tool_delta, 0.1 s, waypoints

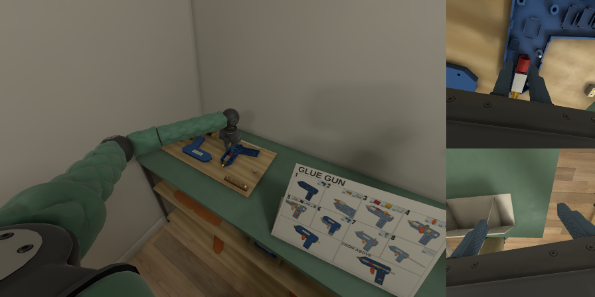R 722 312 273, 0 100 0, 94 0 -34, 110. L 34 616 710, 0 100 0, 88 0 -48, 25. Base. Head 20 40. Camera 1480, 0 65 76, 100 0 0

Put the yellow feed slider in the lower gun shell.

R500500500500500500500 L525441480500500501505 B500500500 E497501
